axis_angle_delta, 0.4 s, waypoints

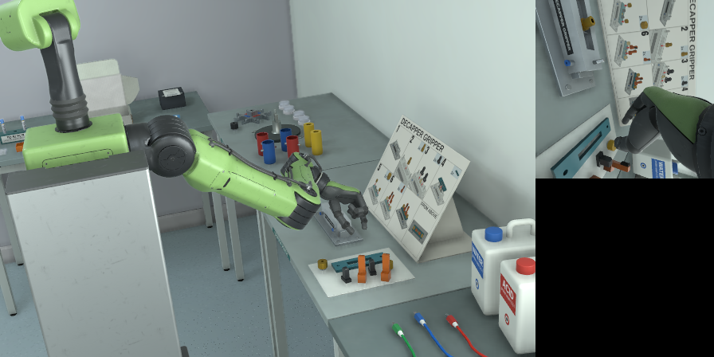R 319 -640 90, -64 -17 -75, 32 -95 -6, 15, tips 15 25 125, 15 68 125, 7 43 74, -10 41 66. Base. Camera -1303 -77 979, 90 -19 -39, -24 -96 -10

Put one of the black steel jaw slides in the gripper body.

position: -9.0 -0.1 -2.6; rotation: -0.15 0.19 -0.97 28.6; gripper: 1.6; thumb: 0.0 0.0 0.0; index: 0.0 0.0 0.0; middle: 0.0 0.0 0.0; ring: 0.0 0.0 -0.1
base: 0.0 0.0 0.0
